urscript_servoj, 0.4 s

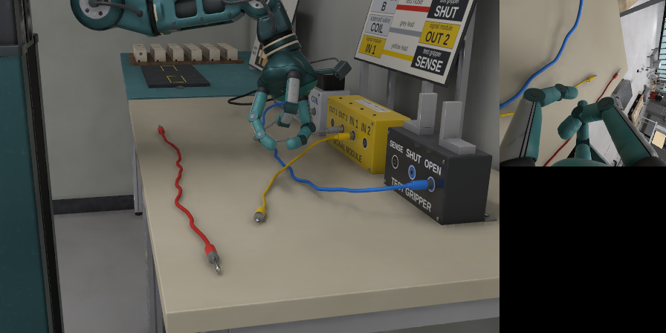R joints 17 -10 109 -9 -73 124, 319 -193 912, -20 -62 -75, -81 -32 48, 22, tips 0 -17 145, -19 -11 99, -17 10 152. Torso joints 821. Base. Camera 65 -1067 1145, 21 93 -29, 98 -22 1
servoj([0.3044, -0.1739, 1.9014, -0.1564, -1.2775, 2.1668])
rq_move(216)
set_thumb([0.000, -0.017, 0.145])
set_index([-0.019, -0.011, 0.099])
set_middle([-0.017, 0.010, 0.152])
set_torso([0.821])
set_base([0.000, 0.000, 0.0000])

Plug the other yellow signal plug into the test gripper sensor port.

servoj([0.3864, -0.0983, 1.7187, -0.3049, -1.2000, 2.4822])
rq_move(215)
set_thumb([0.000, -0.018, 0.146])
set_index([-0.018, -0.011, 0.099])
set_middle([-0.017, 0.009, 0.153])
set_base([0.000, 0.000, -0.0002])
